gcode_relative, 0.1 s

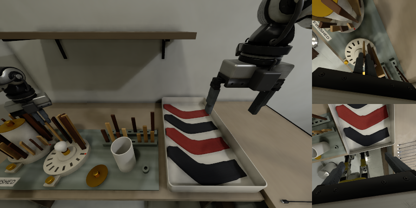R 353 -197 375, 0 0 -100, 0 -100 0, 110. L 456 506 214, 0 0 -100, 72 -70 0, 7. Base. Camera 128 2 548, 82 2 -58, 2 -100 0

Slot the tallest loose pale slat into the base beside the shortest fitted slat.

T2 G91 G1 X0.0 Y0.0 Z-0.4 A0.0 B0.0 C0.0 S16.8
